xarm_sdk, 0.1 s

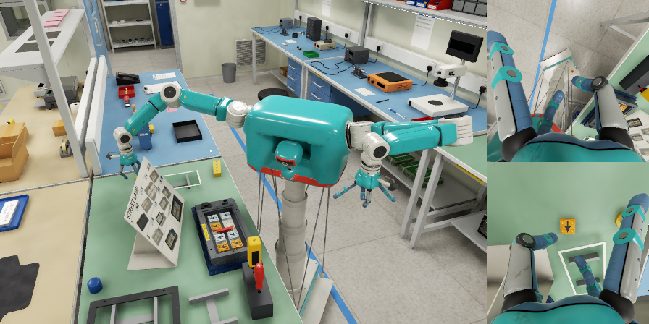R 304 -729 123, -1 0 -100, -95 31 1, 42, tips 0 -30 122, 94 0 110, 0 25 122, -93 0 111. L 301 339 311, -1 0 -100, 94 34 -1, 22, tips 0 18 123, 95 0 110, 0 -18 124, -96 0 108. Base. Camera 1331 414 1071, -75 -39 -53, -44 90 -3
right.set_servo_cartesian([303.6, -728.8, 123.2, 179.5, -0.4, -107.8])
right.set_gripper_position(280)
right.move_thumb(0.0, -29.8, 122.2)
right.move_index(94.2, 0.0, 110.4)
right.move_middle(0.0, 25.1, 121.9)
right.move_ring(-93.3, 0.0, 111.1)
left.set_servo_cartesian([301.0, 339.1, 311.1, -179.4, -0.2, 110.0])
left.set_gripper_position(149)
left.move_thumb(0.0, 17.5, 123.3)
left.move_index(94.7, 0.0, 109.9)
left.move_middle(0.0, -17.9, 123.6)
left.move_ring(-96.4, 0.0, 108.3)
base.move(0.0, 0.0, 0.0)

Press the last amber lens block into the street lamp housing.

right.set_servo_cartesian([303.2, -728.9, 109.0, 180.1, -0.6, -125.3])
right.set_gripper_position(318)
right.move_thumb(0.0, -30.4, 122.9)
right.move_index(96.5, 0.0, 108.1)
right.move_middle(0.0, 30.4, 123.0)
right.move_ring(-96.0, 0.0, 108.7)
left.set_servo_cartesian([300.7, 339.2, 311.0, -179.4, -0.2, 110.0])
left.set_gripper_position(151)
left.move_thumb(0.0, 16.8, 123.3)
left.move_index(96.8, 0.0, 107.9)
left.move_middle(0.0, -18.0, 123.7)
left.move_ring(-95.9, 0.0, 108.9)
base.move(0.3, 0.0, 0.0)
